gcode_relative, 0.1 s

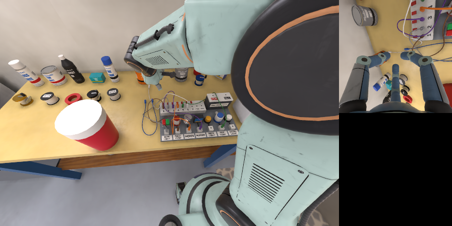R 516 226 251, 53 -15 -83, -58 65 -49, 28, tips 0 -22 146, 19 11 146, -19 11 147. Base. Head -5 55. Camera 40 204 639, 57 -5 -82, -9 -100 0

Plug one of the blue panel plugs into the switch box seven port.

G91 G1 X3.0 Y21.1 Z-16.2 A-3.6 B-2.6 C5.1 S28.1
